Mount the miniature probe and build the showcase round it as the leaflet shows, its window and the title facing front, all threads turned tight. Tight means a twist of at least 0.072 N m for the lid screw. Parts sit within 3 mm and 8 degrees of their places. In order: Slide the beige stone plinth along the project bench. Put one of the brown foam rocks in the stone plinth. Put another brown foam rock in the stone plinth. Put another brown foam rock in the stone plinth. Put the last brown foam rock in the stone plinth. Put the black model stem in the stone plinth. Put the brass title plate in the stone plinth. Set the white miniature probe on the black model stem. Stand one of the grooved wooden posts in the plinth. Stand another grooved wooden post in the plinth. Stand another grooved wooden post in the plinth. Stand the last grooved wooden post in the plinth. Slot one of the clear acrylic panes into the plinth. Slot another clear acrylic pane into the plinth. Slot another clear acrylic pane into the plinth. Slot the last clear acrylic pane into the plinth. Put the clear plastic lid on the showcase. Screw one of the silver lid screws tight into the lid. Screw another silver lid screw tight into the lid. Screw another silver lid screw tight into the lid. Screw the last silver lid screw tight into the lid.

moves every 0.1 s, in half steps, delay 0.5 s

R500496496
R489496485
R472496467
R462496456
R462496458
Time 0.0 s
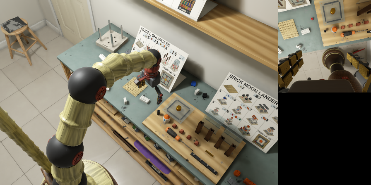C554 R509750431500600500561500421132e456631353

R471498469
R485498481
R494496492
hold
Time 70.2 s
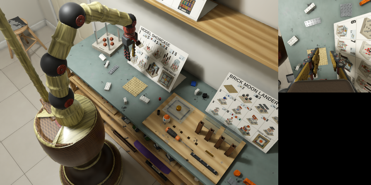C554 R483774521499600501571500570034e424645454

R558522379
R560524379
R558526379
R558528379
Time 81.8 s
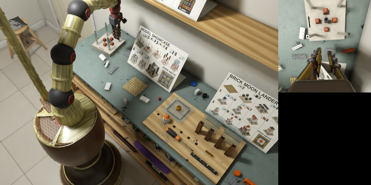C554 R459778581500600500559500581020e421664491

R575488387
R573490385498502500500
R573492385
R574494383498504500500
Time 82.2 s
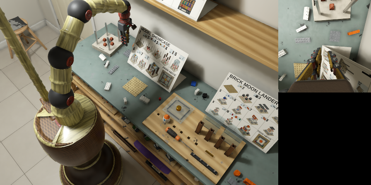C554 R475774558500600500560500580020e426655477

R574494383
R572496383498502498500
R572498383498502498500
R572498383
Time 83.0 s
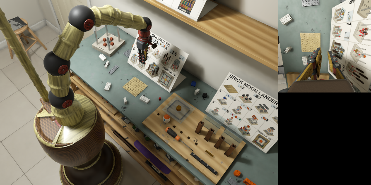C554 R505772511500600500563500578020e434648454

R572508383498502498500
R570508381498502498500
R570508383498502498500
R570510383498502498500
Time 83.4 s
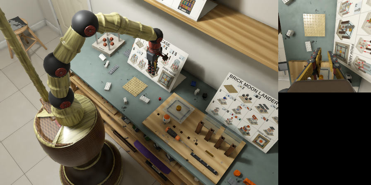C554 R520772487500600501564500577020e439648445

R569512385498502498500
R569514385498502498500
R569514385498502498500
R569516385498502498500
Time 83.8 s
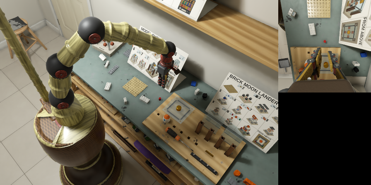C554 R534774463500600501565500576020e447651437

R569518387498502498500
R567520387498502498500
R569522387498502498500
R569526389498502498500
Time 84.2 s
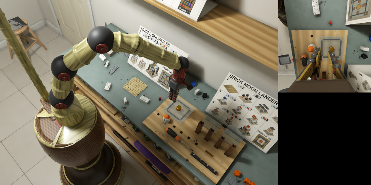C554 R549777439500600501566500575020e457656428

R569530391498502498500
R571532391498502498500
R571536393498502498500
R571542397498502498500
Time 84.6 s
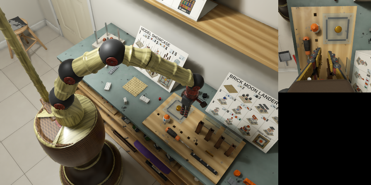C554 R563782415500600501567500574020e469665418

R570550405
R568558415
R553560440498502498500
R534554468
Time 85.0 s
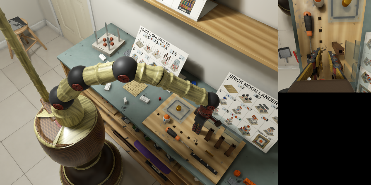C554 R578788392499600501568500573020e482680407

R514536491
R502520500
hold
hold
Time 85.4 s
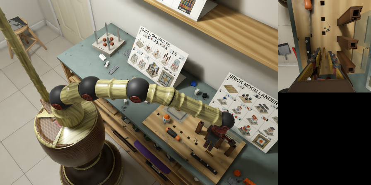C554 R592800375499600501569500573020e493702398

hold
hold
hold
R494498502
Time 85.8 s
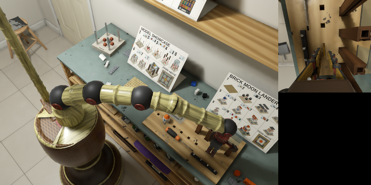C554 R594806373500600500569500572020e495708397

R492498506
hold
hold
hold
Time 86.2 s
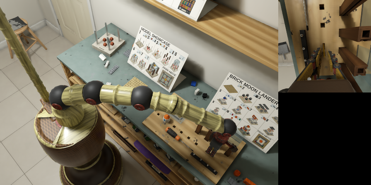C554 R594806373500600500569500572020e495708397

R496518498
R494536496500500500480
R494534496
R498510498
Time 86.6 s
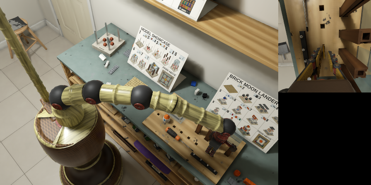C554 R594807374500600500569500572020e495707397

R496496502
R494494502
hold
hold
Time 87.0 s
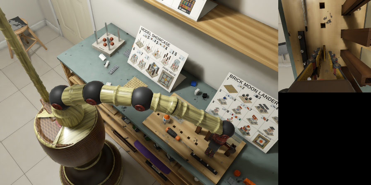C554 R594813373499600500569501572020e496710397

hold
hold
hold
hold
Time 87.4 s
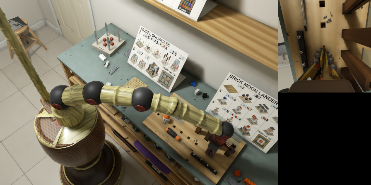C554 R594813373500600500569500572003e496710397

hold
R496494500
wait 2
R496472502
R492450504
R475430515
R453432530
R432440551500498500500
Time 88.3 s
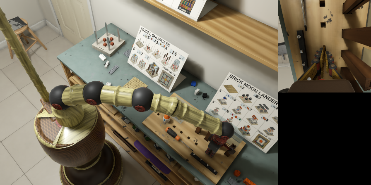C554 R594813373500600500569500572003e496710397

R415454568
R404466582500498502500
R402470590
R402476594
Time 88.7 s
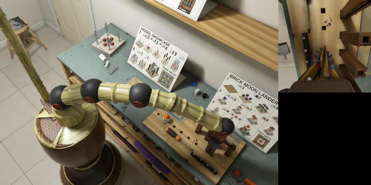C554 R589802376501600500569500572003e491697399

R403480596502498502500
R403484598
R403484598502498502500
R403486600
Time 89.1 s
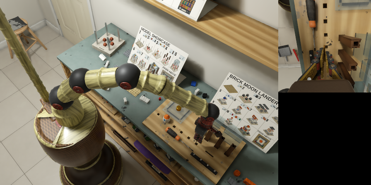C554 R571794392501600499568500573003e477676408

R405486600500498502500
R407488602
R407488602502498502500
R407490602502496502500
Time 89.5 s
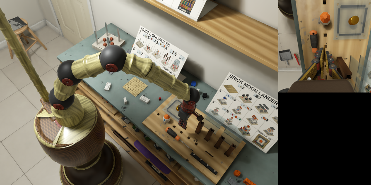C554 R551791412501600499567500574003e463662418

R407492602
R409492604502498502500
R409492604502498502500
R411492604
